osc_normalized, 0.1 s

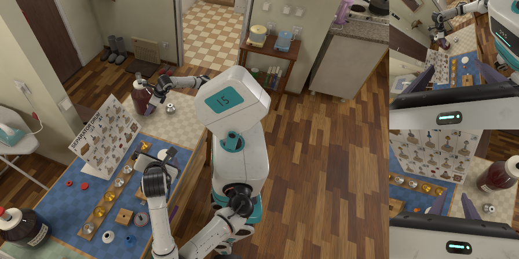R 498 -361 261, 46 -9 -88, -21 -98 0, 48. L 355 98 516, 15 -78 -61, -89 17 -43, 128. Camera 197 592 1269, 3 -63 -77, -100 -4 0

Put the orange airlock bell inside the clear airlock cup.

[-0.039, 0.132, -0.070, 0.005, 0.005, 0.043, 0.26, 0.000, 0.000, 0.000, 0.000, 0.000, 0.000, -1.00]
